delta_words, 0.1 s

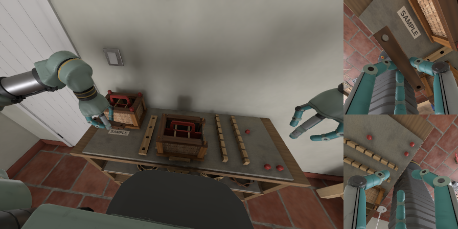R 419 303 218, 0 100 0, -11 0 -99, 51, tips 0 -34 147, 29 17 147, -29 17 147. L -276 378 310, 0 100 0, 26 0 97, 23, tips 0 28 146, 11 -9 145, -13 -9 145. Base. Camera 568, 0 72 70, 100 0 0

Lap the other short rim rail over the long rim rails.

R right 1 open 1t500500500i500500500m500500499 L right 79 up 16 cw 16 tipright 1 close 15t500490497i497509497m502506498 B500500500
